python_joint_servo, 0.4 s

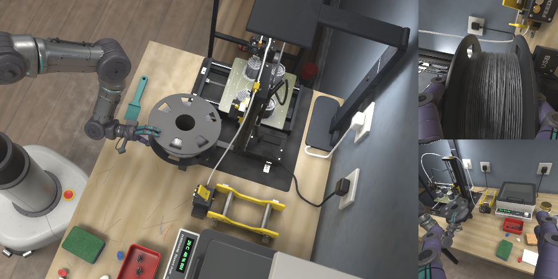R joints 148 49 71 134 102 20 -55, 256 10 474, 38 85 -36, 91 -42 -2, 83, tips 0 -50 96, 8 49 97, -8 49 97. L joints 14 67 91 97 -44 107 -26, 214 437 96, 66 75 8, 12 -1 -99, 62, tips 0 39 96, 8 -35 98, -8 -33 98. Torso joints 332. Camera 638 291 1198, -30 23 -93, 46 88 7
right.servo_j([2.576, 0.855, 1.234, 2.343, 1.787, 0.344, -0.951])
right.gripper.move(0.083)
right.move_thumb(0.000, -0.050, 0.096)
right.move_index(0.008, 0.049, 0.097)
right.move_middle(-0.008, 0.049, 0.097)
left.servo_j([0.238, 1.175, 1.591, 1.696, -0.767, 1.865, -0.451])
left.gripper.move(0.062)
left.move_thumb(0.000, 0.039, 0.096)
left.move_index(0.008, -0.035, 0.098)
left.move_middle(-0.008, -0.033, 0.098)
torso.move(0.332)

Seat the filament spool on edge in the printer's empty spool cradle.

right.servo_j([2.576, 0.858, 1.234, 2.345, 1.787, 0.344, -0.952])
left.servo_j([0.339, 1.424, 1.594, 2.097, -0.684, 1.809, -0.640])
left.gripper.move(0.047)
left.move_thumb(0.000, 0.005, 0.090)
left.move_index(0.008, -0.013, 0.096)
left.move_middle(-0.008, -0.016, 0.097)
